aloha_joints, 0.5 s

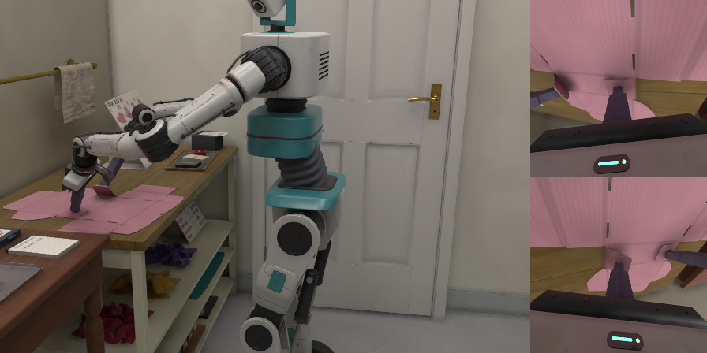R joints 58 8 -68 62 46 -58 57, 639 17 53, 44 29 -85, 4 94 34, 0. L joints 51 33 -62 68 65 -50 29, 643 187 24, 43 -32 -84, 3 94 -34, 0. Torso joints 389. Base. Camera -331 1634 577, 25 -93 -26, -97 -26 1
[0.896, 0.581, -1.082, 1.180, 1.135, -0.873, 0.501, 0.00, 1.005, 0.148, -1.186, 1.085, 0.797, -1.010, 0.998, 0.00, 0.389, 0.000, 0.000, 0.000]

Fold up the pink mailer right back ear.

[0.890, 0.556, -1.088, 1.132, 1.155, -0.868, 0.469, 0.00, 0.969, 0.062, -1.230, 0.930, 0.778, -0.895, 0.987, 0.00, 0.388, 0.000, 0.000, 0.000]
